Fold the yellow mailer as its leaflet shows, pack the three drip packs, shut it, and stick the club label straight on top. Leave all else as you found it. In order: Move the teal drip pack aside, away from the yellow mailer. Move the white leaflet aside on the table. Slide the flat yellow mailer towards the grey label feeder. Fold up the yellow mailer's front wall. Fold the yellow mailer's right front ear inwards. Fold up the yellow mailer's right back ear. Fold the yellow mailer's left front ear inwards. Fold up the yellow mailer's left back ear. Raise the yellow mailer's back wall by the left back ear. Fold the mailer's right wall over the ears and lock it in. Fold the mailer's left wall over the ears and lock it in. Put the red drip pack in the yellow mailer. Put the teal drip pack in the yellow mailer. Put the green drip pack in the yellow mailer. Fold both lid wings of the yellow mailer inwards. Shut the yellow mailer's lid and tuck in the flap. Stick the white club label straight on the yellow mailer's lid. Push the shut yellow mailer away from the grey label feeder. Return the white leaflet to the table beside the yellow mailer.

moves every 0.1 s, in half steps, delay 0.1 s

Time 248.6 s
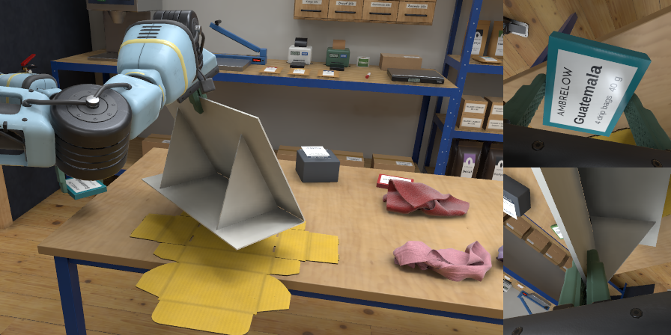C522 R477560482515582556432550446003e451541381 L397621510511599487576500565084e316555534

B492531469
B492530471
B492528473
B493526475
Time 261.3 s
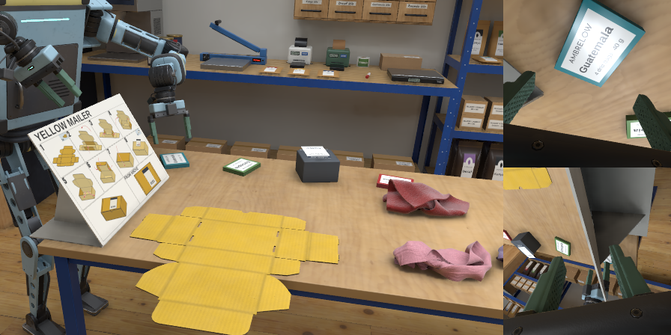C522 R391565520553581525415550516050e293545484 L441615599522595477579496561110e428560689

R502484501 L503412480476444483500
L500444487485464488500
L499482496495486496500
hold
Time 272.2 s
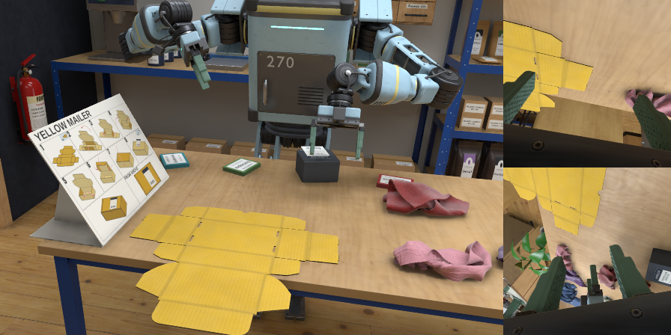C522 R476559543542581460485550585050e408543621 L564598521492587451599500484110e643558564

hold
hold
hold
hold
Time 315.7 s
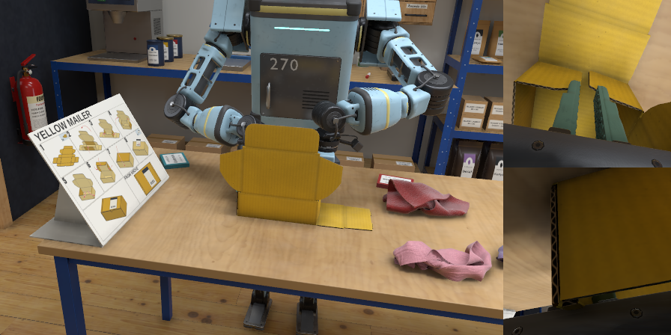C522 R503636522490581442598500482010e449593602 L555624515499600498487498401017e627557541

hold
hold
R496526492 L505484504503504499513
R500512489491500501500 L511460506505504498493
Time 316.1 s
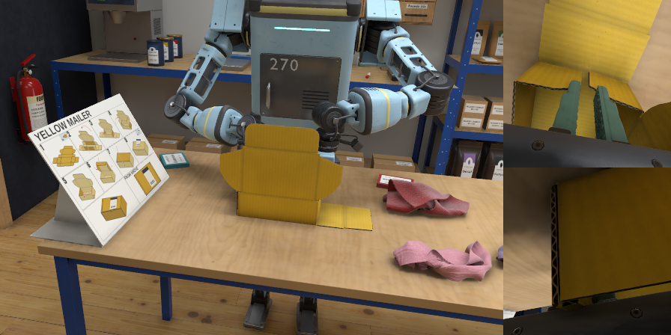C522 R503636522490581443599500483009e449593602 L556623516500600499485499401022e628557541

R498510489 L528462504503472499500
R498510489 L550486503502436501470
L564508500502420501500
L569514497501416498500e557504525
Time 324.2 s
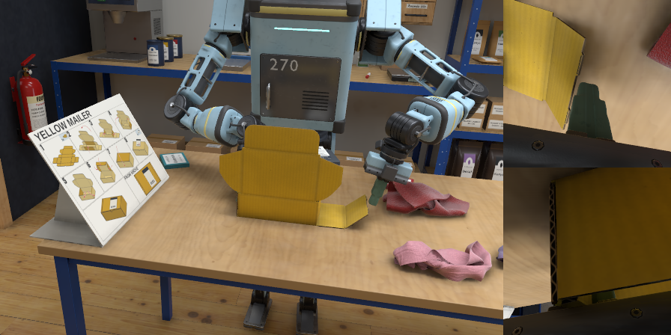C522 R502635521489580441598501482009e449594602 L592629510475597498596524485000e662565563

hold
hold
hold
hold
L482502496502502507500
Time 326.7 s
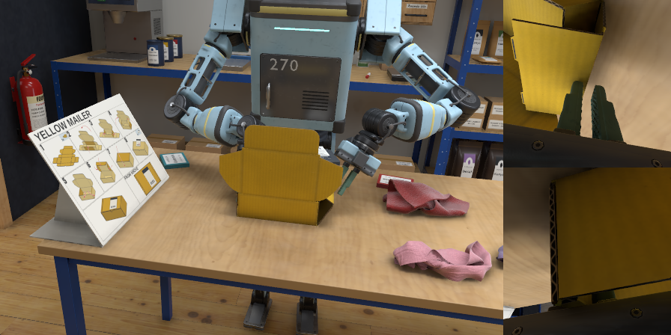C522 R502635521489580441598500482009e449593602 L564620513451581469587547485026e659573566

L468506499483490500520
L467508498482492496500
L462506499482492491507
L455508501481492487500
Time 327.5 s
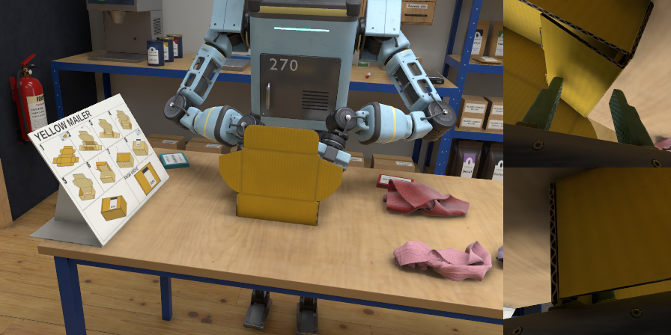C522 R502635521489580441598500482009e449594602 L551623513472577443596523483053e641584564

L500526489492500463495
L505530491496500471500
L510534491496500482492
L515532488499500491493
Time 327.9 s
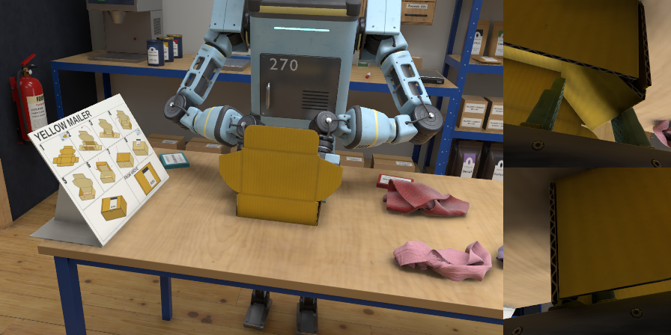C522 R502635521489580441598500482009e449593602 L551629512488579439598501483043e633585561

L517524487499500496492
L515516488
L515512488500498500492
hold
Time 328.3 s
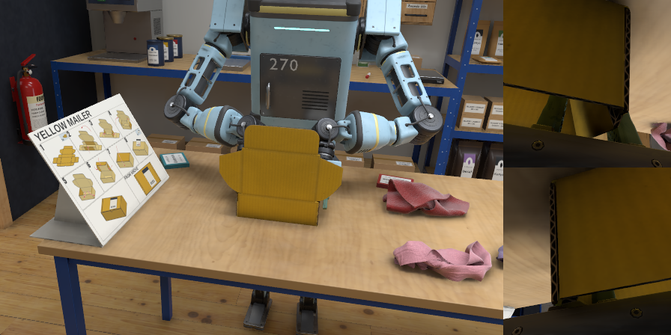C522 R503635521489580441598500482009e449593602 L553632511488579440598501482029e634586562

L510504491501498498492
hold
L507500492498498499492
hold
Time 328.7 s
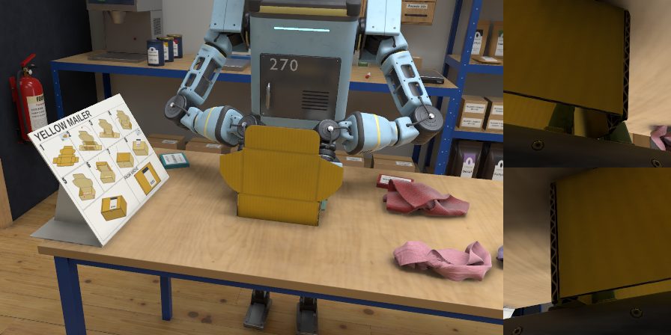C522 R503635520489580441598500482009e450593602 L553633510488579440598501482018e634586562

L508500495499498497492
hold
L504500495498498499494
hold
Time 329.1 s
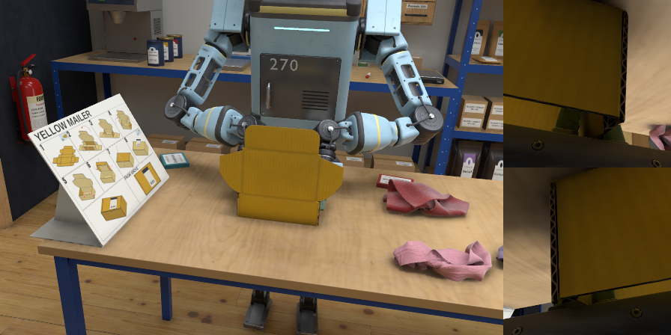C522 R503635520489580441598500482009e449593602 L554633510489579440598500482013e634586562

hold
hold
L501500496500500500495
R497514501
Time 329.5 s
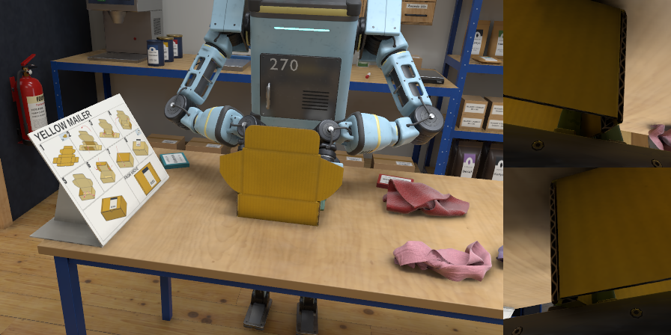C522 R503635520489580441598500482009e450593602 L554633510489579440598500482010e635586562

hold
hold
L501500496500498500496
hold
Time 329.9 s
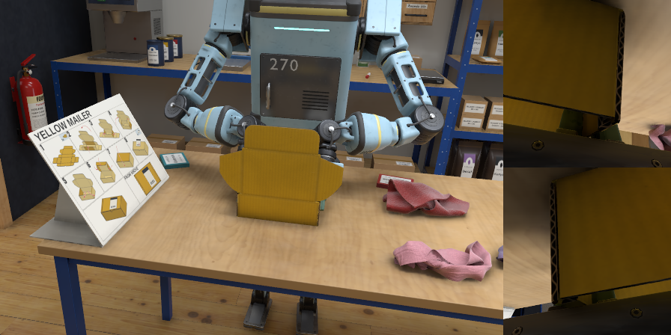C522 R503635520489580441598500482009e449593602 L554633510489579440598500482009e635586562

hold
L499500496499500502508
L498500493
hold
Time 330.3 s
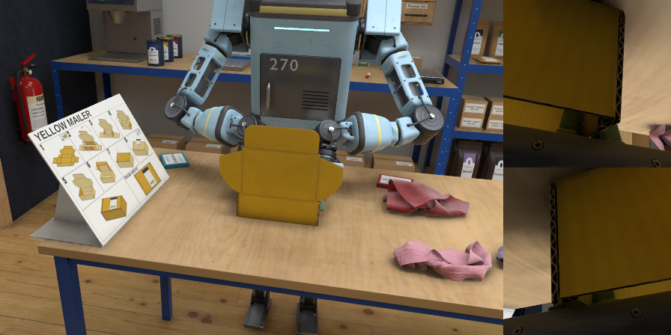C522 R503635520489580441598500481009e450594602 L554633510489579440598500482010e635585562

L500500494
hold
hold
L501510496
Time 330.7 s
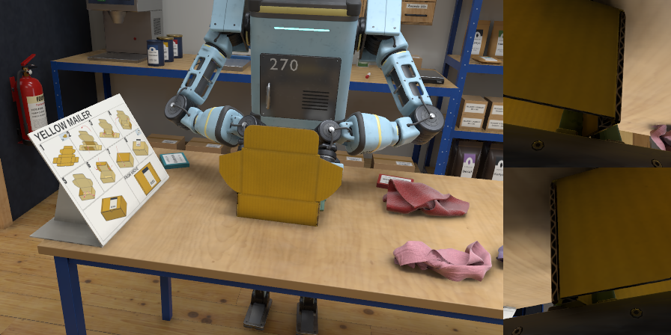C522 R503635520489580441598500481009e450594602 L554633509489579440598500482009e635585562

L501522496
L501528496
L501536498e497506501
L501540498
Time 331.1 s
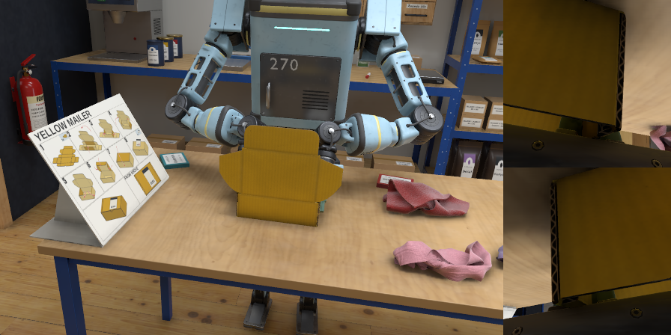C522 R503635520488580441598500481009e450593602 L554634509489579440598500482010e634585562

L501540498500500500508
L501538496
hold
hold
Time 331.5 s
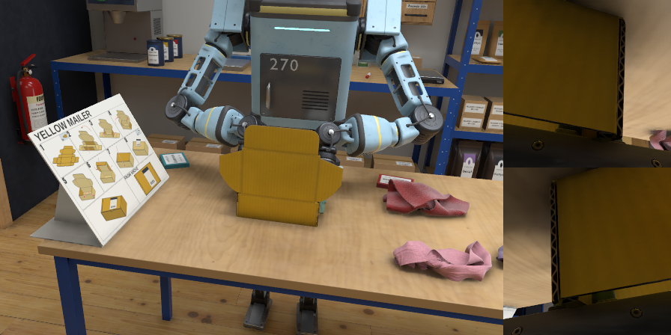C522 R503635520488580441598500481009e450594602 L554635509489580442598500482010e634585561

L502534494494500500500
R500512500 L501528496494500500490
R501506496e491496501 L499512496
R506502496496498501500 L502502494
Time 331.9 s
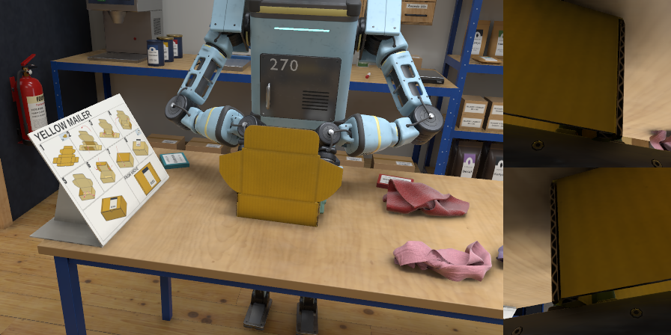C522 R503635520488580441598500481009e449593601 L554635510490581442598500482009e634586561

R515500495496500501500 L512500490493504502500
R525502494496502499500 L521500484493506502500
R529504498500504500500 L523502485496506501500
R525504501 L519504490
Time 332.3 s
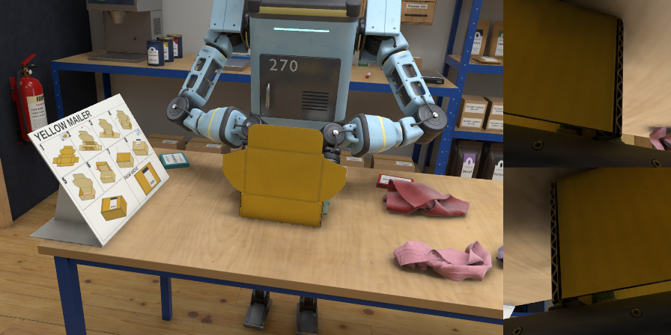C522 R506635519486579440598500478009e453595600 L558634507487580441598500479009e638584562

R514504503501500498500 L508504495497502501500
R506504500501500498517 L501502496497502501517
R504506495 L498500495
R504490499503498499500 L499486502500502500500
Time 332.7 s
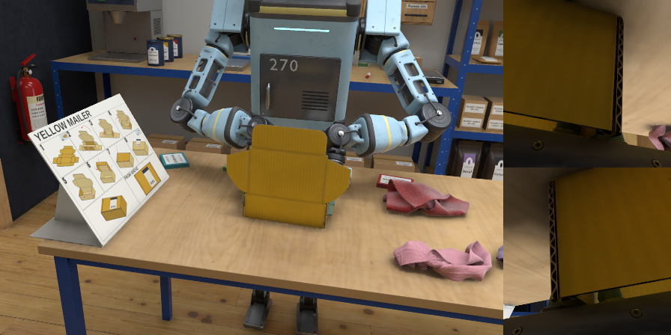C522 R508635519486579440597500477026e455595599 L559634506486579440597500478026e640583562

R508458514505498498500 L502456518504502499500
R508426524507500498500 L506426525507500498500e512474483
R508418531509500499500 L506418530510500497500e510468478
R498436535508480501540 L526430533508512495540
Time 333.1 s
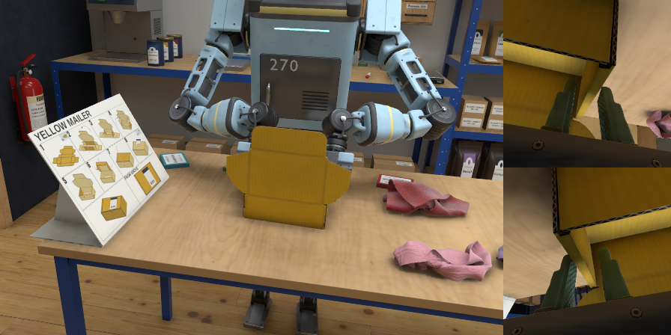C522 R509621523487582444598500478026e454593597 L559620511487582444597500477026e642578559

R475472544504442506540e411464527 L564454536506538494540
R457498553500414511540e369444555 L594474545505556491540
R453506559500404513540e368426565 L602486559505562491540
R453504559500404513540e381412563 L598496563505564491540
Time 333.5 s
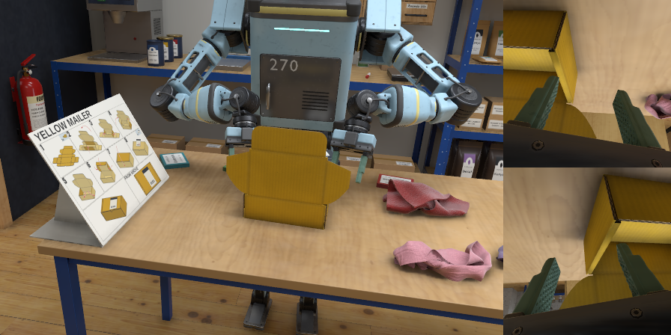C522 R502618534512583445594508533079e431582606 L577612521474585454583496444076e666564566

R454504556498410510531e401406555 L591506565507560492534
R455506554499414508500e420406545 L587512564507556492500
R458504551501422509500e440416536 L580512561505552493500
R458502546499426508500 L577512558505550493500
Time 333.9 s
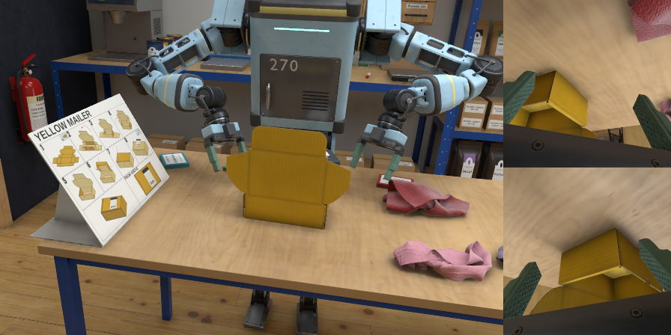C522 R492619545537585461555514583110e413562616 L596614534463589472552494415110e683546582

R460504545499428508500 L573514556505548493500
R459506549499428508500 L574518555505548493500
R459504549499428508500 L572516554503548492500
R454506551498422510500 L579516559503550492500
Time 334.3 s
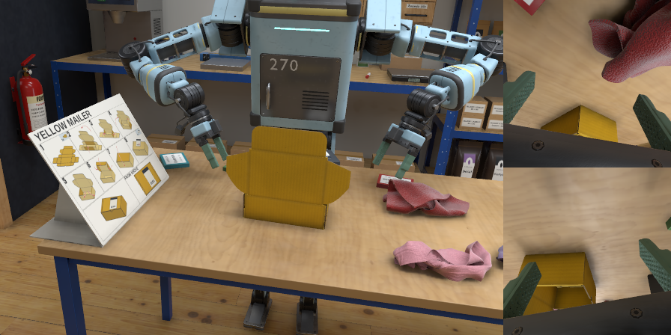C522 R485619555546587481510516598110e409554620 L609617545460591486523495403110e689537591

R452506555498418512500 L584518562505554493500
R446506559500414513500 L591520567505558491500
R443506562500408513500 L595520571505562491500
R439506563500404513500 L580518561505552493500
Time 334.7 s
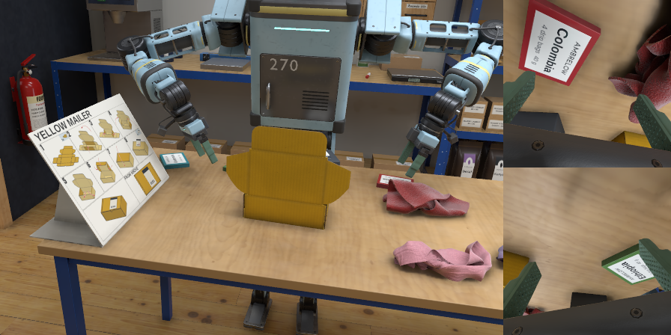C522 R472621568539591512442514580110e407549622 L631621561465594507477499403110e692524603

R434506563498402512500 L541510532501528496500
R431508562498402512500e495484502
R429508561499400515500
R430506558499400515500 L501500498
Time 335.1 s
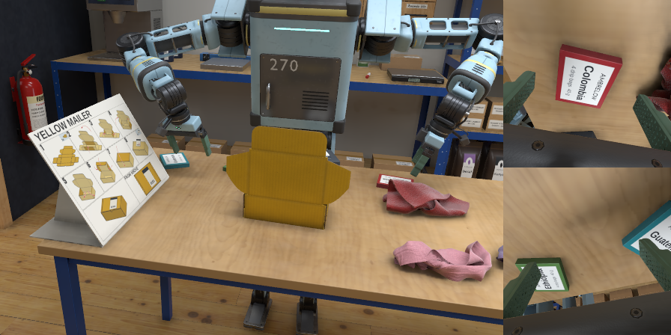C522 R457622582513594532402507520110e405546624 L636622565468594512465500406110e692522605

R431504556499402515500
R443506545500420511500
R471502521501460504500
hold
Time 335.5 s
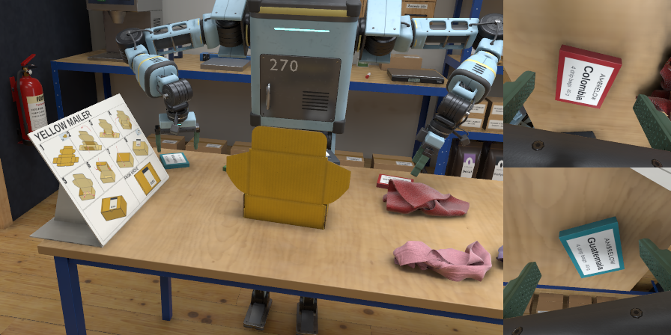C522 R445622591489594532406500466110e404544628 L636622565468594512465500406110e692522605

R501500498
hold
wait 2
R501500503
R501500504 L500498500
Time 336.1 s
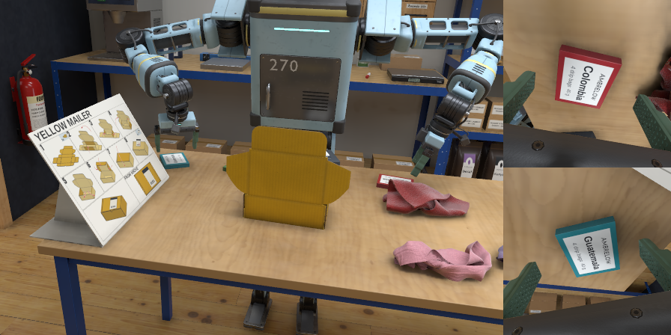C522 R445622590489594532406500466110e404544628 L636622565468594512465500406110e692522605

hold
hold
hold
L472528511
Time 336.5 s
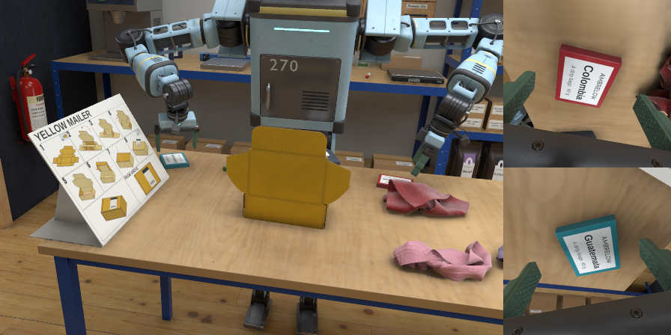C522 R445622591489594532406500466110e404544629 L636622565468594512465500406110e692522605

L448554521
L448562521
L463556514
L478546509
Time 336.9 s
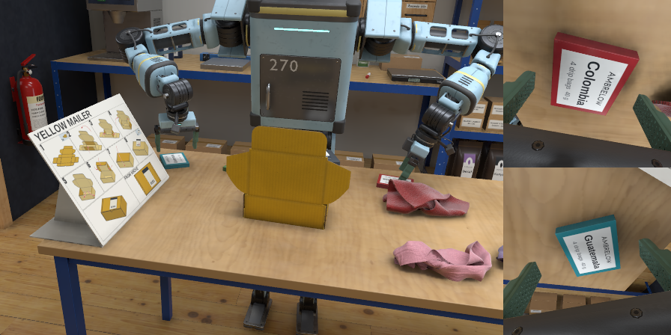C522 R445622591489594532406500466110e404544629 L626634569468594512465500406110e691533598

L487536506
L495520502
hold
L499504502502502501472
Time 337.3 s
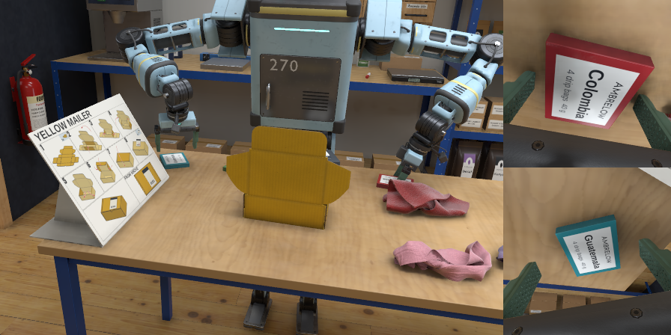C522 R445622591489594532406500466110e404544629 L625638570468594511465499406110e690536596

hold
hold
hold
L499504502
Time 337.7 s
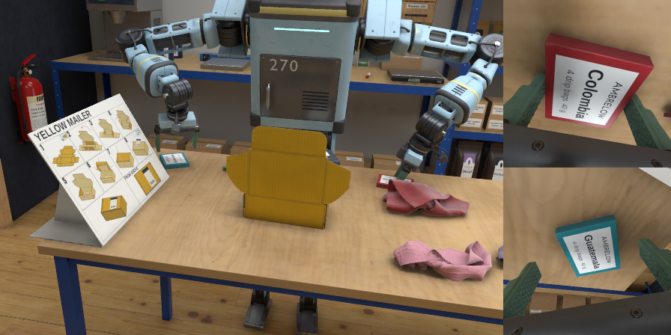C522 R445622591489594532406500466110e404544629 L625638569468594512465499406084e690536596

hold
L499504502502500501497
hold
hold
L499504502501500498500
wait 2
L499478502502500501500
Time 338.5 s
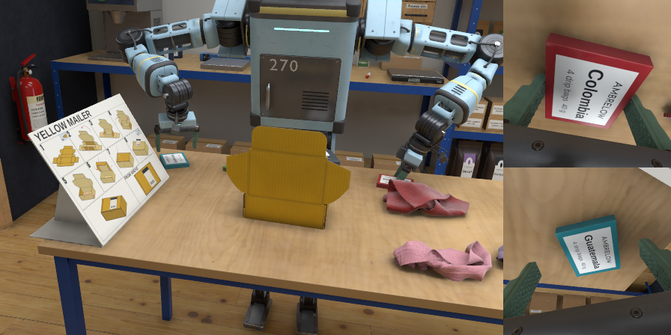C522 R445622591489594532406500466110e404544629 L625638569468594511465499406084e690536596

L501448498502496501500
L503422474500476500500
L501412451500456500500
R500500500 L485418431500446500500
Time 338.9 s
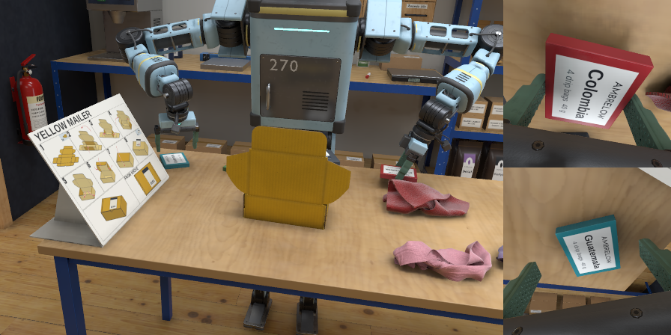C522 R445622591489594532406500466110e404544629 L625623564466594506481499402084e692527601

L465432421502444501500
L445450416502444501500
L432466418500444500500
L421480420500444500500
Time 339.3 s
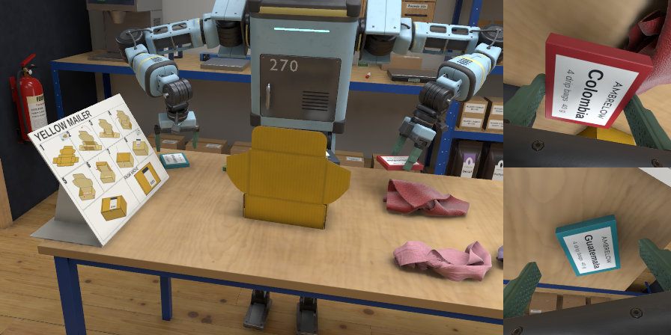C522 R445622591489594532406500466110e404544629 L614612547467594492523500403084e690533594

L417488425500444500500e462566416
L413494428500442500500
L409498433500442500500
L406504442500442500500
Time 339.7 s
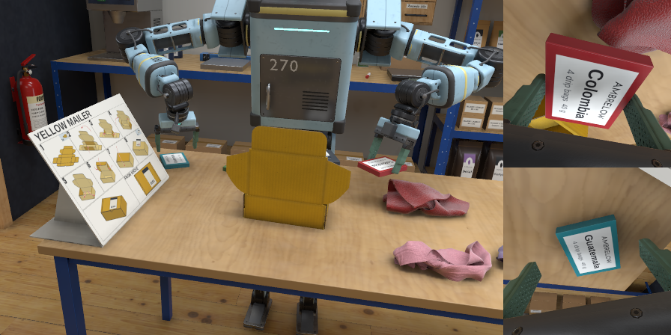C522 R445622591489594532406500466110e404544628 L596610531473594479561500421084e680548575

L402506447500442500500
L399506455500444500500
L401506462500444500500
L397506473500442500500
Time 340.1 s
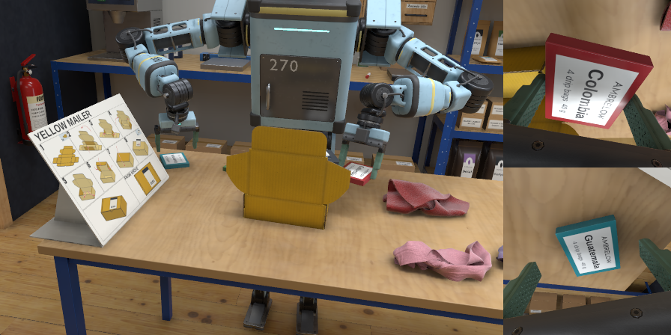C522 R445622591489594532406500466110e404544628 L575611520484594470588500453084e658563558

L400504483500446500500
L436500494498468499500
L479500499498490499500
hold
